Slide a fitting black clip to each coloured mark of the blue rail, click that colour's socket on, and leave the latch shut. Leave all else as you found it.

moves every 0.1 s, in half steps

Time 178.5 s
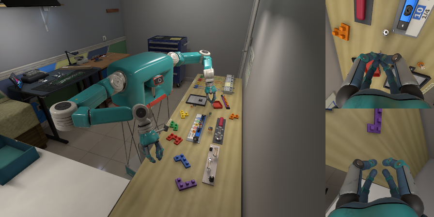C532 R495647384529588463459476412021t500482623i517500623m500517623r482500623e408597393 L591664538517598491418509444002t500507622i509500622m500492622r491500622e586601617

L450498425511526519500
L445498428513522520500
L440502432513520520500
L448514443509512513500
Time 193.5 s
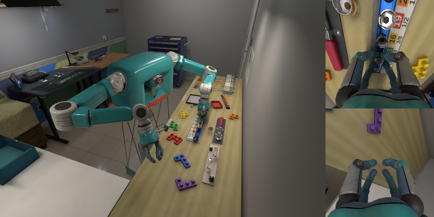C532 R495647384529588463459476412021t500482623i517500623m500517623r482500623e408597393 L571676507500600500416500446021t500514623i515500623m500480623r482500623e591622576

L501472504t500503500i503500500m500501500
L501478504t500503500m500503500
L501488502
hold
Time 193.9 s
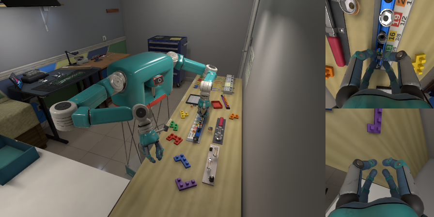C532 R495647384529588463459476412021t500482623i517500623m500517623r482500623e408597393 L571673507500600500416500446022t500517623i518500623m500482623r482500623e592619577

hold
Lt500499500i498500500m500502500r503500499
Lt500496500i496500500m500504500r506500499
Li496500500m500505500r505500500
Lt500496500i495500500m500505500r504500500
Lt500496500i495500500m500505500r504500500
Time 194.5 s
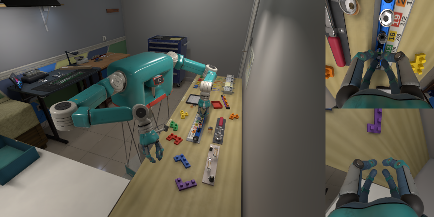C532 R495647384529588463459476412021t500482623i517500623m500517623r482500623e408597393 L571673507500600500416500446014t500514623i514500623m500486623r486500623e592619576

Lt500496500i495500500m500504500r504500500
Lt500499499i496500498m500504498r504500498
Lt500491495i485500492m500515492r515500492
Lt500499500i497500499m500503499r503500499
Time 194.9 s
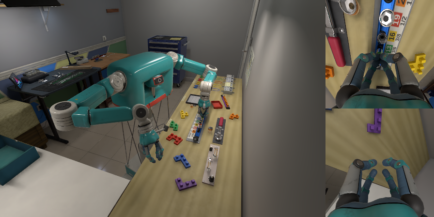C532 R495647384529588463459476412021t500482623i517500623m500517623r482500623e408597393 L571673507500600500416500446004t500509621i508500621m500492621r492500621e592619576

Lt500493497i489500494m500512494r511500494
Lt500496498i493500496m500508496r507500496
L498500501t500499500i498500499m500502499r502500499
L498502501t500502501i502500501m500499501r498500501
L500506500t500499500i498500500m500503499r502500500
